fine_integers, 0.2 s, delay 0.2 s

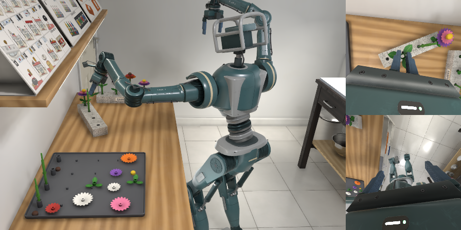R 395 -132 485, 0 0 -100, 0 -100 0, 110. L 474 602 216, 27 34 -90, 78 -63 0, 15. Base. Camera -1088 1168 899, 73 -51 -45, -56 -83 4
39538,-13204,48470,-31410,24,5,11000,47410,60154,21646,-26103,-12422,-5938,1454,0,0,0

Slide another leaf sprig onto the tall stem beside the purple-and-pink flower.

39524,-13238,48451,-31403,21,10,11000,53974,55441,23334,-26098,-12255,-5935,0,-13,3,2
